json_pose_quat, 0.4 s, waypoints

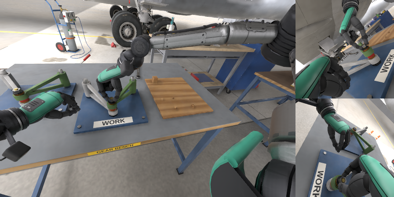R 501 -117 93, -1 0 -100, 60 80 -1, 5, tips 15 32 124, 16 60 125, 6 44 65, -10 40 58, -21 40 53. L 532 10 55, 36 -47 -80, -48 65 -59, 0, tips 15 -41 123, 21 -51 125, 4 -50 125, -12 -51 122, -27 -53 110. Base. Head -31 30. Camera 169 -47 373, 63 -45 -64, -51 -86 11
{"right": {"position": [0.501, -0.117, 0.093], "rotation": [0.005, -0.318, -0.948, 0.002], "gripper": 0.005, "thumb": [0.015, 0.032, 0.124], "index": [0.016, 0.060, 0.125], "middle": [0.006, 0.044, 0.065], "ring": [-0.010, 0.040, 0.058], "little": [-0.021, 0.040, 0.053]}, "left": {"position": [0.532, 0.010, 0.055], "rotation": [0.101, -0.298, 0.902, -0.296], "gripper": 0.000, "thumb": [0.015, -0.041, 0.123], "index": [0.021, -0.051, 0.125], "middle": [0.004, -0.050, 0.125], "ring": [-0.012, -0.051, 0.122], "little": [-0.027, -0.053, 0.110]}, "base": [0.000, 0.000, 0.000], "head": [-0.543, 0.517]}

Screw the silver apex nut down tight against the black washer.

{"right": {"position": [0.500, -0.116, 0.093], "rotation": [0.006, -0.598, -0.802, 0.005], "gripper": 0.000, "thumb": [0.017, 0.047, 0.119], "index": [0.018, 0.044, 0.120], "middle": [0.006, 0.045, 0.063], "ring": [-0.010, 0.041, 0.057], "little": [-0.021, 0.041, 0.051]}, "left": {"position": [0.532, 0.010, 0.056], "thumb": [0.015, -0.044, 0.123], "index": [0.021, -0.049, 0.125], "middle": [0.004, -0.049, 0.125]}, "base": [0.000, -0.001, 0.000]}
